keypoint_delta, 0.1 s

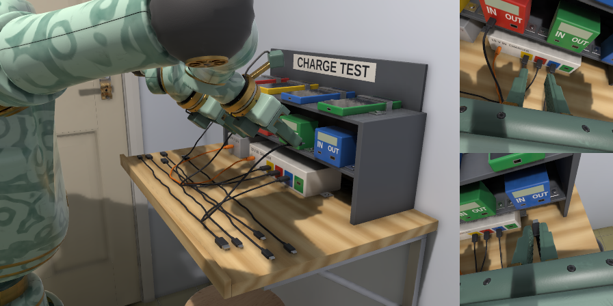R 111 209 739, 69 64 34, 44 0 -90, 11. L 15 231 889, 66 64 40, 53 -1 -85, 27. Base. Camera 372, 0 30 95, 100 1 0

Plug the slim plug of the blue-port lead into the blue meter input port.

R511516525506500489496501509 L472472508489501525478500517 B500500500
